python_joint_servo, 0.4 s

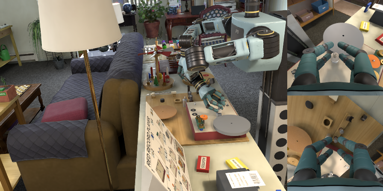R joints 70 65 -83 135 -105 89 40, 339 -202 180, 1 -1 -100, -87 -50 0, 12, tips 18 -14 131, 19 14 131, -19 13 131, -19 -14 131. L joints 84 -4 -125 91 -59 99 129, 210 85 122, -53 65 -54, 77 64 1, 8, tips 18 13 129, 19 -11 128, -19 -19 131, -19 18 131. Torso joints 755. Base. Camera 513 1294 772, 5 -91 -42, -100 -2 -10
right.servo_j([1.227, 1.135, -1.455, 2.357, -1.826, 1.545, 0.694])
right.gripper.move(0.012)
right.move_thumb(0.018, -0.014, 0.131)
right.move_index(0.019, 0.014, 0.131)
right.move_middle(-0.019, 0.013, 0.131)
right.move_ring(-0.019, -0.014, 0.131)
left.servo_j([1.457, -0.071, -2.182, 1.585, -1.026, 1.720, 2.259])
left.gripper.move(0.008)
left.move_thumb(0.018, 0.013, 0.129)
left.move_index(0.019, -0.011, 0.128)
left.move_middle(-0.019, -0.019, 0.131)
left.move_ring(-0.019, 0.018, 0.131)
torso.move(0.755)
base.move(0.000, 0.000, 0.000)

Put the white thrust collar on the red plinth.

right.move_ring(-0.019, -0.013, 0.131)
left.servo_j([1.431, -0.083, -2.199, 1.551, -1.043, 1.709, 2.244])
left.gripper.move(0.009)
left.move_middle(-0.019, -0.011, 0.129)
left.move_ring(-0.019, 0.011, 0.129)
